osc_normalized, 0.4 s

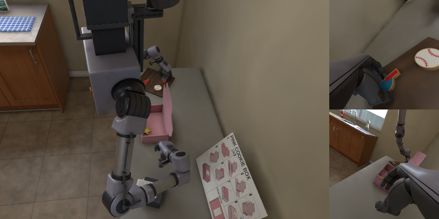R 171 -190 176, -20 21 -96, 3 98 21, 36, tips 15 21 124, 23 73 125, 5 73 125, -11 40 66, -27 38 59. L 439 516 27, 0 0 -100, -77 64 0, 31, tips 14 -22 124, 23 -70 126, 5 -67 125, -12 -42 59, -28 -39 53. Base. Camera -68 -754 1252, 25 60 -76, 95 -30 8

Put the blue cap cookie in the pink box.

[0.000, 0.000, 0.000, 0.000, 0.000, 0.000, 0.23, 0.000, 0.000, 0.000, 0.000, 0.000, 0.000, 0.000, 0.000, 0.000, 0.000, 0.000, 0.000, 0.000, 0.000, 0.000, -0.028, 0.000, 0.230, 0.004, -0.005, -0.006, 0.67, 0.000, 0.000, 0.000, 0.000, 0.000, 0.000, 0.000, 0.000, 0.000, 0.000, 0.000, 0.000, 0.000, 0.000, 0.000, 0.000, 0.000, 0.000]
